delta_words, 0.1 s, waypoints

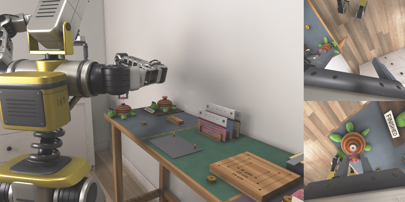R -161 269 1223, 0 100 0, 99 0 17, 33. L -386 66 1132, 0 100 0, -99 0 17, 110. Base. Camera 383, 0 23 97, 100 0 0

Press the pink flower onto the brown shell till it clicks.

R down 1 near 1 ccw 1 tipleft 1 close 10
